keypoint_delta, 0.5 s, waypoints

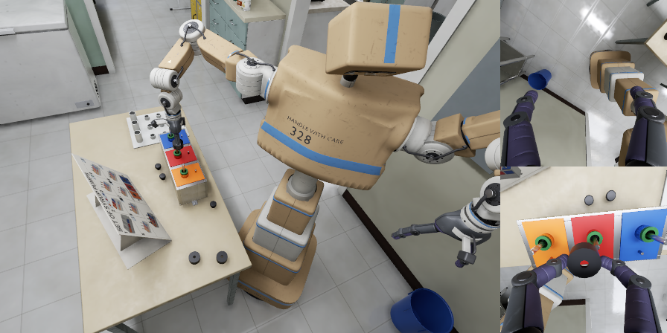R -225 848 788, 0 100 0, -29 0 96, 38, tips 0 -27 145, 0 28 146. L 489 577 246, 0 100 0, -90 0 43, 126, tips 0 74 146, 0 -74 147. Base. Camera 1093, 8 78 63, 100 -10 0

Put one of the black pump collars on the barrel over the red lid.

R511506529496501515504500486t500521493i500468488 L501500500499499499499500499t500500500 B500501500
